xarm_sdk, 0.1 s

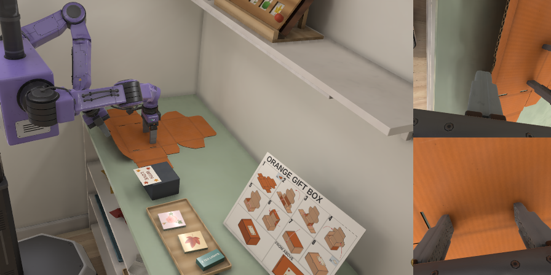R 558 6 815, 1 0 -100, 14 99 0, 88. L 370 32 860, 44 -5 -89, 89 -11 45, 0. Base. Camera -214 -1499 1874, 50 69 -53, 84 -54 9
right.set_servo_cartesian([558.5, 5.8, 814.8, 180.0, 0.6, 171.8])
right.set_gripper_position(791)
left.set_servo_cartesian([370.3, 31.7, 860.4, 153.4, -0.1, 83.2])
left.set_gripper_position(0)
base.move(0.0, 0.0, 0.0)

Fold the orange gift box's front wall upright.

right.set_servo_cartesian([556.8, 5.6, 800.7, 179.8, 0.0, 171.7])
right.set_gripper_position(796)
left.set_servo_cartesian([349.3, 60.2, 844.9, 153.1, -0.2, 83.1])
base.move(-0.1, 0.0, 0.0)
